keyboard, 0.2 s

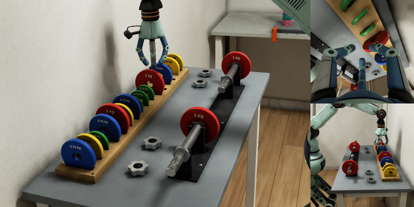R -34 476 1364, 0 100 -2, -3 2 100, 39, tips 0 -28 147, 24 14 147, -24 14 147. Base. Camera 635, -3 42 91, 100 6 0

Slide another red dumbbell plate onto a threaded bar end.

> a9 f5 w25 e11
